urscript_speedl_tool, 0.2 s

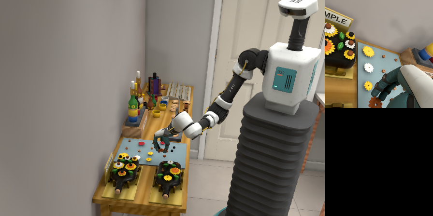R 26 863 1268, 0 100 0, -80 0 60, 24, tips 15 26 124, 24 64 126, 6 66 125, -10 43 56, -22 41 51. Base. Camera 977, 2 45 89, 100 -4 0

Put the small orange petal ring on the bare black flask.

speedl(in_tool([0.150, -0.161, -0.024, 0.00, 0.00, 0.00]), a=5)
rq_move(231)
set_thumb([0.000, 0.000, 0.000])
set_index([0.000, 0.000, 0.000])
set_middle([0.000, 0.000, 0.000])
set_ring([0.000, 0.000, 0.000])
set_little([0.000, 0.000, 0.000])
set_base([0.000, 0.000, 0.00])
